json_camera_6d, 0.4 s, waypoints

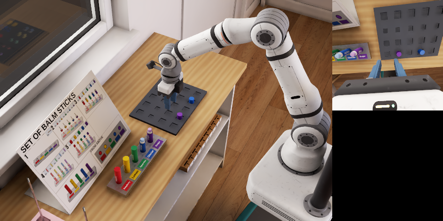R 17 -31 1723, 1 70 71, 49 -62 61, 36. Camera 2148, 0 -70 -72
{"arm": {"position": [0.017, -0.031, 1.723], "rotation": [-0.871, -0.346, 0.348, 0.491, -0.623, 0.609], "gripper": 0.036}}

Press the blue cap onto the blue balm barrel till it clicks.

{"arm": {"position": [0.100, -0.081, 1.843], "rotation": [-0.871, -0.346, 0.349, 0.492, -0.626, 0.605], "gripper": 0.036}}
